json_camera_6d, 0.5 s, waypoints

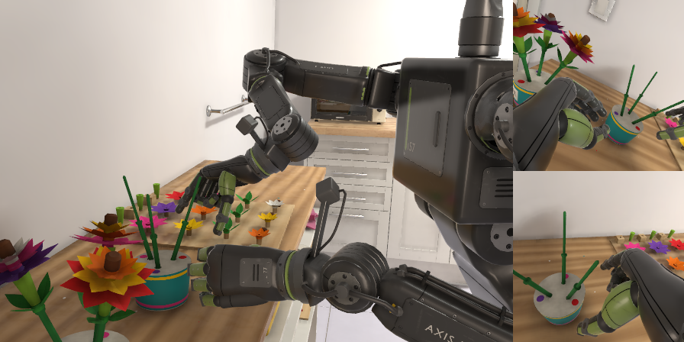R -103 83 864, -44 90 -9, -71 -28 64, 63, tips 15 -6 124, 15 102 125, 6 44 74, -10 40 66, -21 39 59. L -56 131 691, -36 18 91, 93 10 35, 11, tips 15 -34 124, 21 -60 125, 4 -60 125, -12 -60 122, -28 -62 109. Base. Camera 419, 1 -97 -23
{"right": {"position": [-0.103, 0.083, 0.864], "rotation": [-0.550, -0.342, -0.762, -0.712, -0.284, 0.642], "gripper": 0.063, "thumb": [0.015, -0.006, 0.124], "index": [0.015, 0.102, 0.125], "middle": [0.006, 0.044, 0.074], "ring": [-0.010, 0.040, 0.066], "little": [-0.021, 0.039, 0.059]}, "left": {"position": [-0.056, 0.131, 0.691], "rotation": [0.024, -0.978, 0.207, 0.931, 0.097, 0.352], "gripper": 0.011, "thumb": [0.015, -0.034, 0.124], "index": [0.021, -0.060, 0.125], "middle": [0.004, -0.060, 0.125], "ring": [-0.012, -0.060, 0.122], "little": [-0.028, -0.062, 0.109]}, "base": [0.000, 0.000, 0.000]}

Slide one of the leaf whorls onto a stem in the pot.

{"right": {"position": [-0.085, 0.054, 0.979], "rotation": [-0.733, -0.056, -0.677, -0.651, -0.229, 0.724], "gripper": 0.031, "thumb": [0.015, 0.016, 0.124], "index": [0.015, 0.080, 0.126], "middle": [0.006, 0.044, 0.074], "ring": [-0.010, 0.040, 0.066], "little": [-0.021, 0.039, 0.059]}, "left": {"position": [-0.056, 0.130, 0.692], "rotation": [0.023, -0.978, 0.209, 0.931, 0.097, 0.352], "gripper": 0.011, "thumb": [0.015, -0.034, 0.124], "index": [0.021, -0.059, 0.126], "middle": [0.004, -0.060, 0.125], "ring": [-0.013, -0.060, 0.122], "little": [-0.028, -0.062, 0.109]}, "base": [0.000, 0.000, 0.000]}
